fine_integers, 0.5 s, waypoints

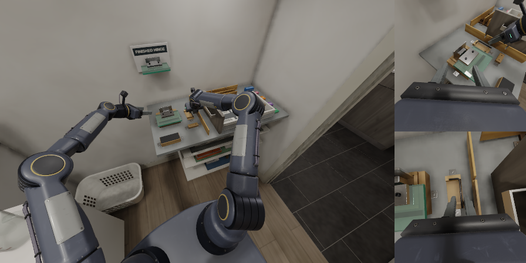R 698 -365 59, 53 -11 -84, -19 -98 0, 20. L 736 -73 152, 39 -74 -55, -88 -47 0, 60. Base. Head -29 48. Camera 43 -40 654, 58 -33 -74, -49 -87 0
69769,-36461,5934,29452,-2810,8702,1962,73599,-7307,15180,20577,-12328,11140,5972,0,0,0,-5095,8351

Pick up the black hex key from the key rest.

70729,-36901,2178,29559,-2637,8720,1962,73606,-7313,15168,20577,-12328,11138,5972,0,0,0,-5091,8350
